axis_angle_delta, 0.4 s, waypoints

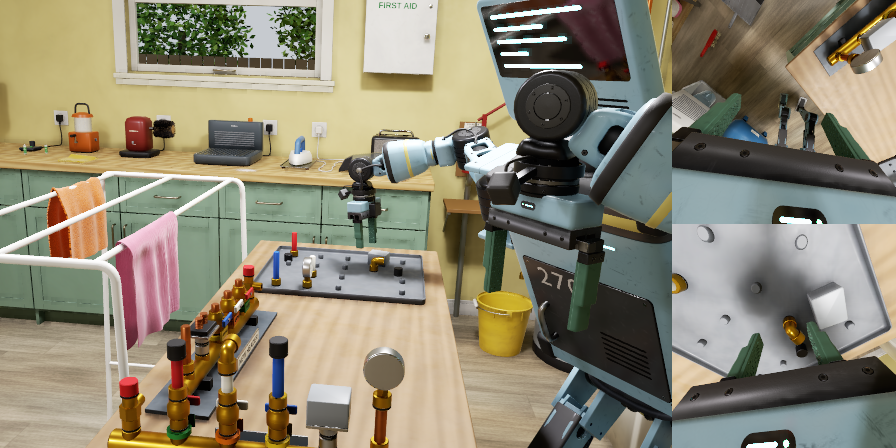R 82 -741 89, -5 10 -99, -90 -44 0, 61. L 487 209 323, 0 0 -100, 0 -100 0, 110. Base. Camera 984 629 556, -49 -84 -25, -87 50 4

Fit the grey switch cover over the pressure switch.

right position: -6.6 -3.0 -2.5; rotation: 0.06 0.07 1.00 11.7
left position: 0.0 0.0 0.0
base: 0.0 0.0 0.0
